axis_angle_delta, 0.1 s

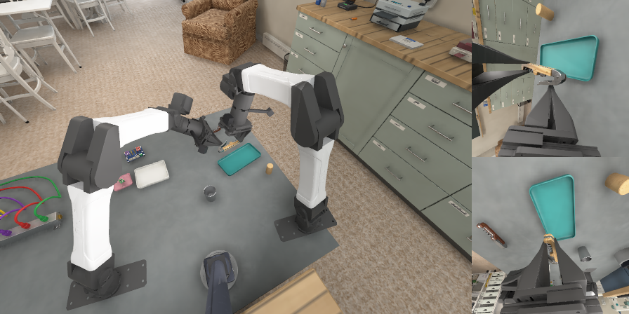R 393 -176 99, -9 29 -95, -95 -32 -1, 15. L 396 -104 83, 0 -78 -63, -9 62 -78, 0. Camera -88 -21 638, 59 -17 -79, -28 -96 0

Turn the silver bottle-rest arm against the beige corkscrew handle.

right position: -0.7 -0.2 0.0; rotation: -0.26 0.96 0.02 1.7; gripper: 0.5
left position: -1.2 -0.8 0.0; rotation: -0.70 -0.57 -0.43 1.9
